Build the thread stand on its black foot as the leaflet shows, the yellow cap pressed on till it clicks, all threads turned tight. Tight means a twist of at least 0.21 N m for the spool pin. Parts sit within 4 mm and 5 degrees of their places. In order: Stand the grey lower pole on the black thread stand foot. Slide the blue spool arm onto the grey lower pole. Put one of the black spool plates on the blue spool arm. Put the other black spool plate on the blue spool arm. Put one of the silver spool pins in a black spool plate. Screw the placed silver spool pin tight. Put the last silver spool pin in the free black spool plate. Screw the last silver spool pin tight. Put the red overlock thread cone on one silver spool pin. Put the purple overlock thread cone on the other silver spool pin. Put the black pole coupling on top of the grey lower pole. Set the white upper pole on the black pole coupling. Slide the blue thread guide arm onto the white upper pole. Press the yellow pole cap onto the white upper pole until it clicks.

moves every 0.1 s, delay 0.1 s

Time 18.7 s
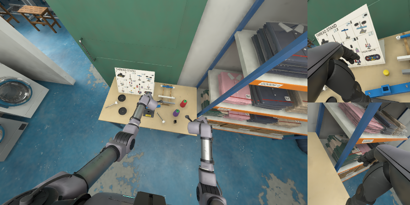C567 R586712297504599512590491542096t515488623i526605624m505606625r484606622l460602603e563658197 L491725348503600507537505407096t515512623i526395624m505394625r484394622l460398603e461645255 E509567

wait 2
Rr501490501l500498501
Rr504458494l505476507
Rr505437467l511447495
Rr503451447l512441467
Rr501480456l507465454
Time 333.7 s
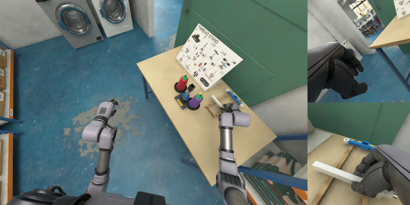C567 R625682316480591537588500547008t515535624i521559625m505559625r489540564l473538558e585650210 L437660307501590543490543410025t515473624i522433625m505433625r489460566l473462559e432655189 E509567

Rr500500497l500500498
Rr500500497l500500498
Ri499483493r500501497l500500498
R500498500
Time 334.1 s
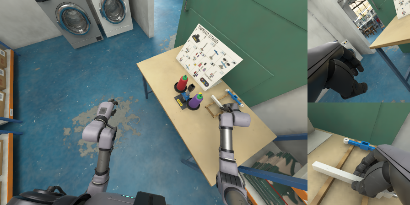C567 R625682316480591537588500547008t515536624i521559626m505559625r489540560l473538555e585650210 L437660307501590543490543410025t515473624i522433625m505433625r489460566l473462559e432655189 E509567

R500488501500499500500r500501498l500501498
R499476502500498499500
R495471504501495497500r500501498l500501498
R490472507502490495500
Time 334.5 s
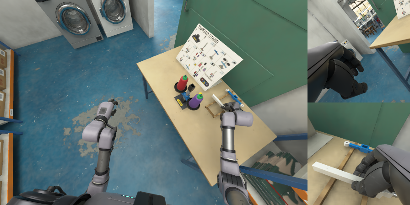C567 R625677316480591537587500549008t515536624i521559626m505559625r488541557l473539553e586649210 L437660307501590543490543410025t515473624i522433625m505433625r489460566l473462559e432655189 E509567

R487474508502487493500
R486474509502486492500r500501499l500501499
R485475510502485492500
R486477511503485492500
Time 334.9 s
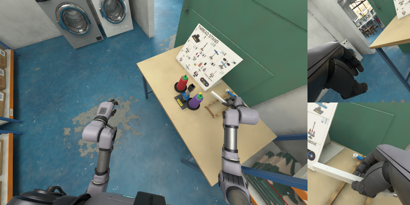C567 R620665320483592536577490563008t515536624i521559626m505559625r488542556l472539552e587649211 L437660307501590543490543410025t515473624i522433625m505433625r489460566l473462559e432655189 E509567

R486477511503485492500
R486478510503485492500
R486480509503486492500
R487480509503486492500
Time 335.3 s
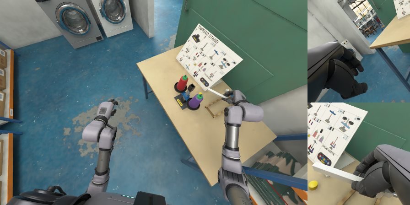C567 R614655324486592536558478578008t515536624i521559626m505559625r488543555l472540551e587648214 L437660307501590543490543410025t515473624i522433625m505433625r489460566l473462559e432655189 E509567

R487481509503486492500
R488481509503486491500
R487480509503485491500
R486480508503484491500
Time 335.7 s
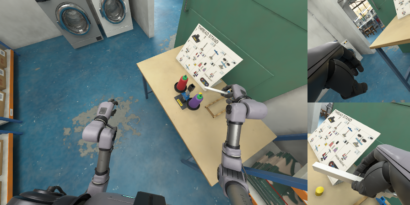C567 R608647328491592538537468587008t515536624i521559626m505559625r488543555l472540551e586647218 L437660307501590543490543410025t515473624i522433625m505433625r489460566l473462559e432655189 E509567

R487481508504485491500
R488482507504486491500
R488483507504486491500
R488482507504485491500
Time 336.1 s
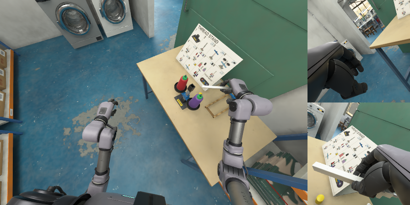C567 R602639332495591541511460591008t515536624i521559626m505559625r488543555l472540551e587646222 L437660307501590543490543410025t515473624i522433625m505433625r489460566l473462559e432655189 E509567

R488482506504485491500
R488482506505485490500
R488484506505485490500
R488484505505486491500
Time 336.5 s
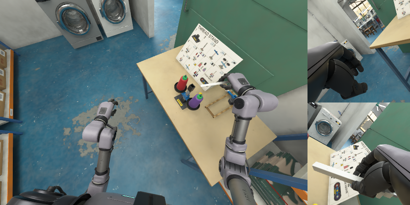C567 R597631335499589546483454587008t515536624i521559626m505559625r488543555l472540551e588643226 L437660307501590543490543410025t515473624i522433625m505433625r489460566l473462559e432655189 E509567

R489484504505486491500
R489484504506486491500
R489484504506486490500
R488484503506485490500
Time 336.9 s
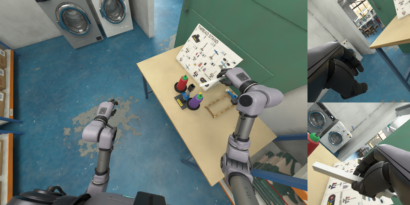C567 R592624337501585553458452577008t515536624i521559626m505559625r488543555l472540551e590641229 L437660307501590543490543410025t515473624i522433625m505433625r489460566l473462559e432655189 E509567

R488485503506486491500
R490486502506487491500
R490487501506486491500
R489486501506486491500
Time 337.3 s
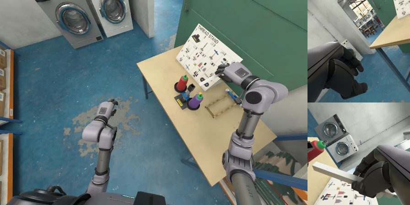C567 R587617339501579561436454561008t515536624i521559626m505559625r488543555l472540551e592638233 L437660307501590543490543410025t515473624i522433625m505433625r489460566l473462559e432655189 E509567

R488486501507485491500
R488487500507485491500
R489488499507486491500
R489489498507487491500
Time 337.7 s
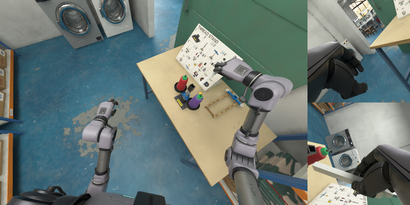C567 R581611339498572569418459540008t515536624i521559626m505559625r488543555l472540551e593635236 L437660307501590543490543410025t515473624i522433625m505433625r489460566l473462559e432655189 E509567

R489488498508486492500
R488489498508486492500
R488489497508485491500
R487490496507485492500
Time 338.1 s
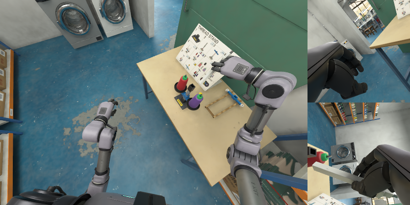C567 R576605339492564576407468517008t515536624i521559626m505559625r488543555l472540551e594632239 L437660307501590543490543410025t515473624i522433625m505433625r489460566l473462559e432655189 E509567

R488492496507486493500
R488493495508487493500
R487493494508486493500
R485493493508484493500
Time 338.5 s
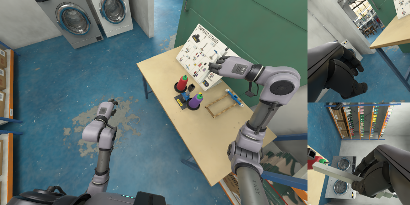C567 R570601337482556581403479493008t515536624i521559626m505559625r488543555l472540551e595630242 L437660307501590543490543410025t515473624i522433625m505433625r489460566l473462559e432655189 E509567

R485494492508484494500
R485496491508485494500
R483497490509484494500
R482500490509484495500
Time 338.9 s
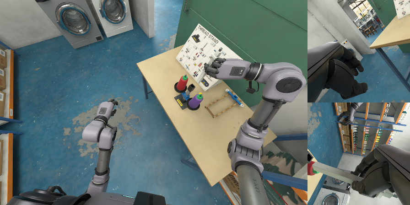C567 R563599333468548582405491469008t515536624i521559626m505559625r488543555l472540551e594628244 L437660307501590543490543410025t515473624i522433625m505433625r489460566l473462559e432655189 E509567

R488506493505489497500
R494511496502494499500
R498509499
R499504500500499500500
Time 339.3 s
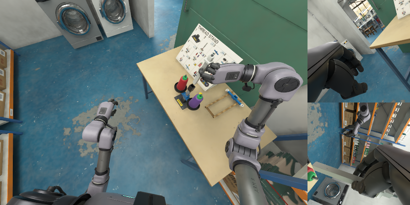C567 R557601330457543579412500452008t515536624i521559626m505559625r488543555l472540551e592629245 L437660307501590543490543410025t515473624i522433625m505433625r489460566l473462559e432655189 E509567

hold
hold
hold
R501504500500499499500
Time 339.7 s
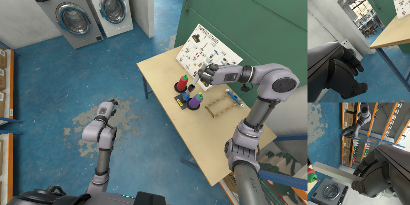C567 R557602330456543579413500451008t515536624i521559626m505559625r488543555l472540551e592630244 L437660307501590543490543410025t515473624i522433625m505433625r489460566l473462559e432655189 E509567

R501508500499498499500
R501509500499498500500
R501508500500498500500
hold
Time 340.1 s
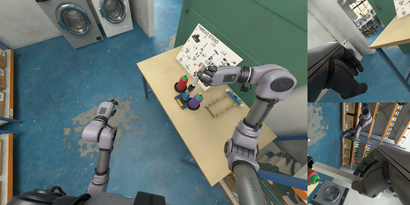C567 R557605330454544578414500449008t515536624i521559626m505559625r488543555l472540551e592630244 L437660307501590543490543410025t515473624i522433625m505433625r489460566l473462559e432655189 E509567

hold
R500500501
hold
R500500500
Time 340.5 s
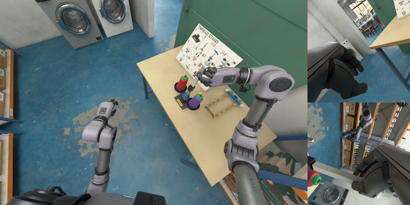C567 R557606330454544577414500448008t515536624i521559626m505559625r488543555l472540551e592630244 L437660307501590543490543410025t515473624i522433625m505433625r489460566l473462559e432655189 E509567

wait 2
R500500500
R500501500500499500500
R500503500
R500504500
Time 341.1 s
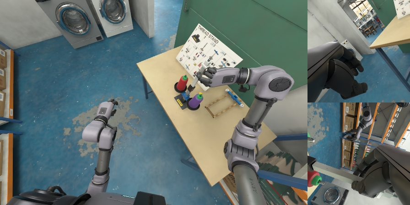C567 R557606330453544577415500448008t515536624i521559626m505559625r488543555l472540551e592630244 L437660307501590543490543410025t515473624i522433625m505433625r489460566l473462559e432655189 E509567

R500505500
R500504500
R500504500
R500505500t505529487i499482493
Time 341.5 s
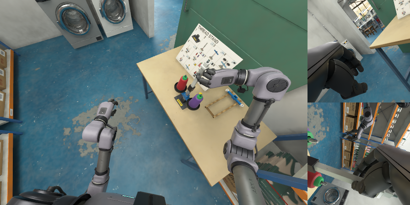C567 R557608330453544577415500448008t515536624i521559626m505559625r488543555l472540551e591631243 L437660307501590543490543410025t515473624i522433625m505433625r489460566l473462559e432655189 E509567

R500505500
R500505500
R500505500
R500504500
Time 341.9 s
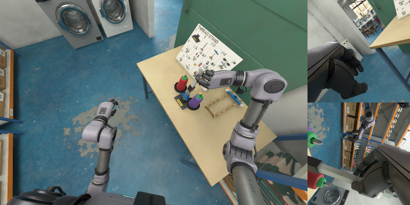C567 R557611330453544577415500448008t515536624i521559626m505558625r488543555l472540551e591632242 L437660307501590543490543410025t515473624i522433625m505433625r489460566l473462559e432655189 E509567

R500504500
R500504500
hold
hold
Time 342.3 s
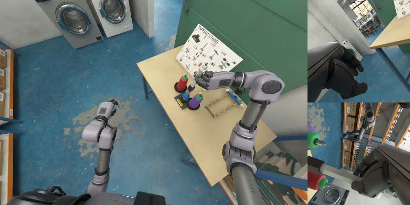C567 R557612330453543577415500448008t515536624i521558626m505558625r488543555l472540551e591633242 L437660307501590543490543410025t515473624i522433625m505433625r489460566l473462559e432655189 E509567

hold
R500502500t502515495i499491497m500493497
Rt501500500i500499500m500499500
Rt500499500i500501500m500501500
hold
Rt500500499i500501500m500501500
R500500500i500501500m500501500
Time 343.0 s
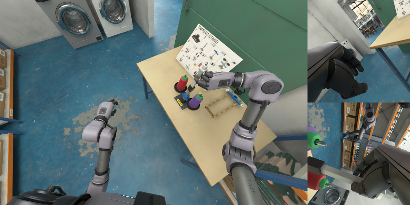C567 R557613330453544577415500448012t515533624i522560626m505560625r488543555l472540551e591633241 L437661307501590543490543410025t515473624i522433625m505433625r489460566l473462559e432655189 E509567

Rt501496500i501505500m500505500r500500501
Rt501494500i501506499m500506499r500498505l500499504
Rt500496501i500504500m500504500r500499505l501498505
Rt500499500i500501500m500501500r500499505l501498506
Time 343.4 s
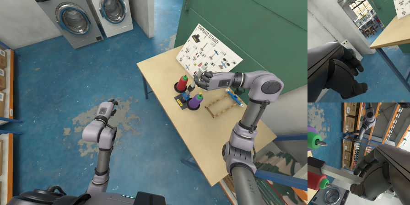C567 R557613330453544577415500448022t515528624i522565625m505565625r488542558l473539554e591633241 L437660307501590543490543410025t515473624i522433625m505433625r489460566l473462559e432655189 E509567

Rr500499505l500499504
Rr500499505l500500503
hold
Rr500499502
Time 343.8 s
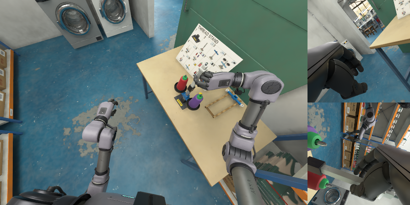C567 R557613330453544577415500448022t515528624i522566626m505566625r489541565l473538559e591633241 L437660307501590543490543410025t515473624i522433625m505433625r489460566l473462559e432655189 E509567

hold
R502498497t500497500i500503499m500503500
R505495492
R509491485t500497500i500503500m500503500
R513487479t500498500
